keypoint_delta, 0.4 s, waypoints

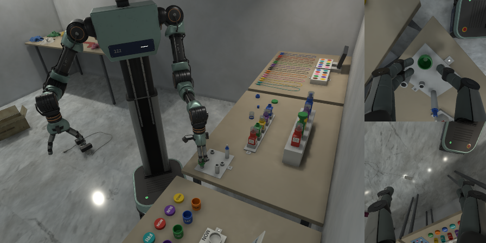R -602 675 894, 0 100 0, 90 0 43, 126, tips 0 -75 146, 12 74 147, -12 74 147. L 16 820 921, 0 100 -5, -14 5 99, 46, tips 0 32 145, 12 -31 147, -12 -31 146. Base. Camera 897, -5 55 83, 100 9 0

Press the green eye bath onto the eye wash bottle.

R500500500i500500500m500500500 L500522500502499483498501517t500489501i500512500m500512501 B500499500
